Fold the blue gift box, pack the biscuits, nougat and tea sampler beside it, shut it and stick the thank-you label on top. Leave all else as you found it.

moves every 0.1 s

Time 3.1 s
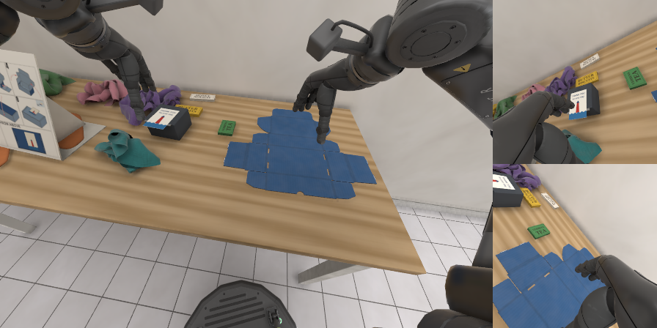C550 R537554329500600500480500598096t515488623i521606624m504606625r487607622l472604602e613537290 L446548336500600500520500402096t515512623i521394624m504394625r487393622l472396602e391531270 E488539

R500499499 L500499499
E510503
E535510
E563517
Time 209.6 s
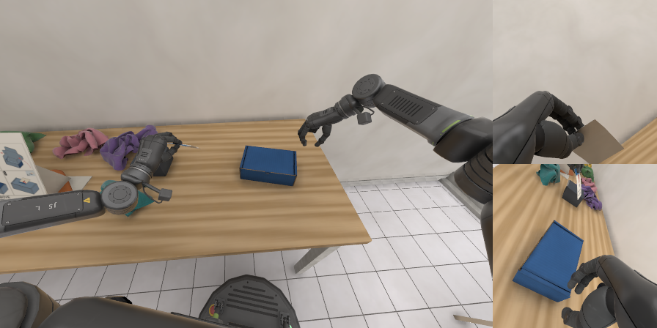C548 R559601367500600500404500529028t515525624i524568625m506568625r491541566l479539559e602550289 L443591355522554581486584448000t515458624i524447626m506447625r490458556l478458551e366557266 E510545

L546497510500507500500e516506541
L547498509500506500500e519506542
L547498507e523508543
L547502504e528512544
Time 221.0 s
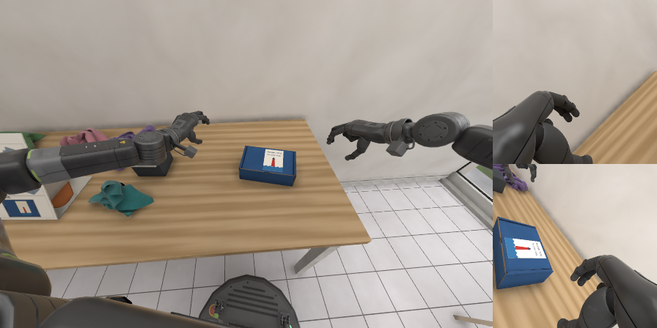C548 R576594351485597521445474580060t515510624i523584625m506585625r490540566l479539560e630545252 L457595378523578559473563427060t515491625i524416625m506415625r490460566l478461560e377555288 E510545

R500499499
hold
hold
hold
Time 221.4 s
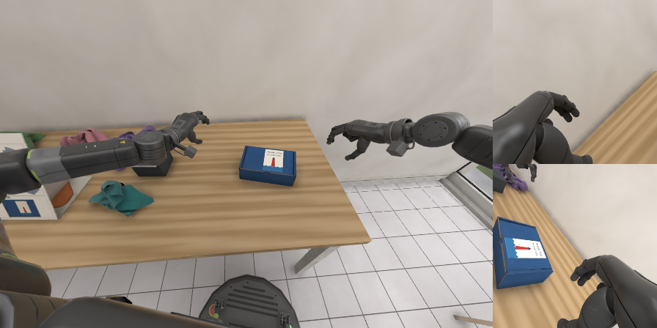C548 R576594351486597521445474580060t515510624i523584625m506585625r490540566l479539560e630545252 L457595378523578559473563427060t515491625i524416625m506415625r490460566l478461560e377555288 E510545

done
